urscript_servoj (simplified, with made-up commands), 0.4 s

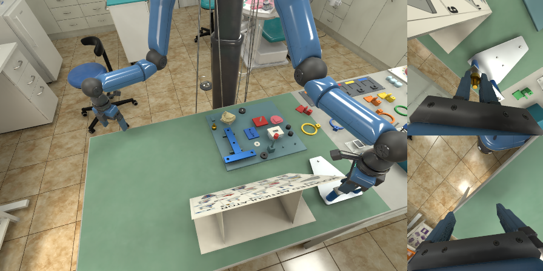R joints 24 15 88 0 -103 -24, 492 -397 66, 0 0 -100, 0 100 0, 94. L joints 35 43 54 0 -97 36, 569 553 130, 0 0 -100, -94 33 0, 23. Torso joints 770. Base. Camera 957 211 761, -58 -21 -79, -29 96 -4
right: servoj([0.4143, 0.2691, 1.5293, -0.0002, -1.7987, -0.4143])
right: rq_move(0)
left: servoj([0.6029, 0.7495, 0.9391, -0.0023, -1.6901, 0.6289])
left: rq_move(193)
set_torso([0.770])
set_base([0.000, 0.000, 0.0000])

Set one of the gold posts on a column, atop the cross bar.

left: servoj([0.5994, 0.7427, 0.9317, -0.0022, -1.6766, 0.6312])
left: rq_move(203)
